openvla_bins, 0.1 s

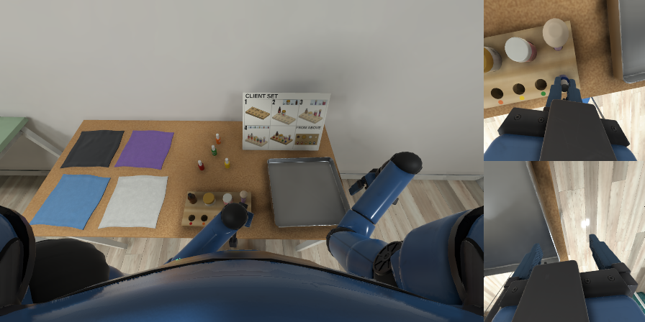R 512 127 758, 0 53 85, 100 0 0, 94. L 2 224 746, 11 28 95, 93 32 -20, 15. Base. Head 0 58. Camera 827, 0 -53 -85

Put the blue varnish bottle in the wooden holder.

128 128 128 128 128 128 255 128 129 130 128 128 128 0 128 128 128 128 128
